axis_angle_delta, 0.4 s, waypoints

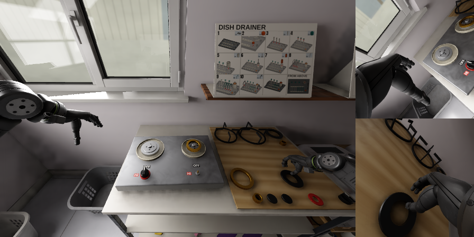R 620 -449 821, -1 -1 -100, 96 26 -1, 31, tips 12 18 105, 20 61 106, 5 61 106, -8 34 55, -18 32 50. L 386 416 1086, 0 0 -100, -100 0 0, 81, tips 13 10 103, 18 -89 104, 3 -90 105, -11 -90 102, -24 -88 86. Base. Camera 139 21 1376, 81 19 -56, 23 -97 0

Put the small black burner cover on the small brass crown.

right position: 0.1 0.1 -2.1; rotation: 0.98 0.19 -0.04 0.5; gripper: 3.0; thumb: 0.0 0.0 0.0; index: 0.0 0.0 0.0; middle: 0.0 0.0 0.0; ring: 0.0 0.0 0.0; little: 0.0 0.0 0.0
left position: 0.0 0.0 0.0
base: 0.0 0.0 0.0
